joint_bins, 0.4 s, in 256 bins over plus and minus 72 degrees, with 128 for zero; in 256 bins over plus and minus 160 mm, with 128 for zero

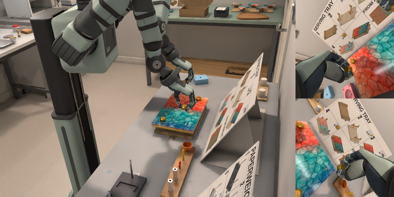R joints 135 1 26 133 30 30 20, 428 -128 145, 0 0 -100, 100 0 0, 16, tips 13 25 104, 17 54 105, 3 53 105, -10 48 102. L joints 125 5 45 132 54 29 28, 411 77 142, -1 0 -100, -100 1 1, 17, tips 12 -24 104, 18 -53 105, 3 -53 105, -11 -47 102. Torso joints 777. Base. Camera 498 -1035 700, -19 85 -49, 98 18 -7

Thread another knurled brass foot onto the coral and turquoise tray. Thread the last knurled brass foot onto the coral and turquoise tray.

128 129 128 129 128 129 127 5 128 128 128 128 128 128 128 128 128 128 128 128 128 127 129 128 129 128 129 3 128 128 128 128 128 128 128 128 128 128 128 128 128 128 128 128
